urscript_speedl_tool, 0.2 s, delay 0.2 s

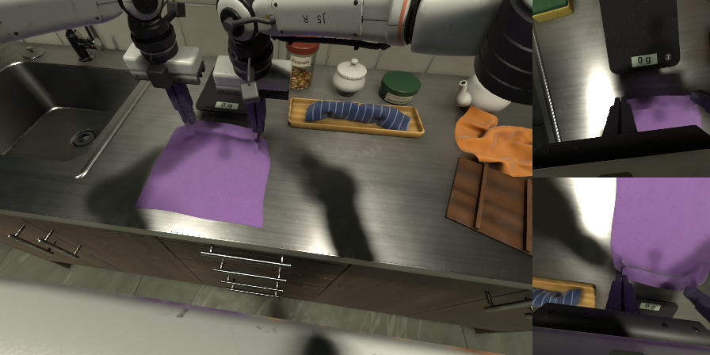R -18 383 413, 3 98 20, -99 0 14, 3. L -184 384 445, 1 99 12, 99 0 -14, 3. Base. Head 8 55. Camera 1341, 0 82 57, 100 0 0

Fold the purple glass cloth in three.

speedl(in_tool([0.065, 0.002, -0.055, 0.02, -0.25, -0.02]), a=5) # right
rq_move(245) # right
speedl(in_tool([-0.070, -0.002, -0.058, -0.01, 0.32, 0.00]), a=5) # left
rq_move(245) # left
set_base([0.000, 0.000, 0.00])
set_head([0.00, 0.00])
